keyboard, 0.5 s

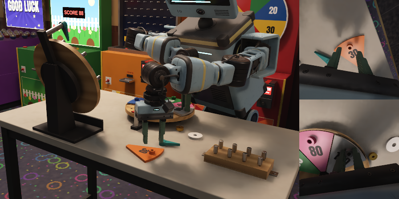R 159 397 1231, 3 100 -2, 36 -3 -93, 19. L 23 405 921, 0 100 1, -97 0 -24, 40. Base. Camera 1304, 1 29 96, 100 -3 0

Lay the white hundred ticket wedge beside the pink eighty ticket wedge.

R> d2 f5 s1 i1 j2 x18
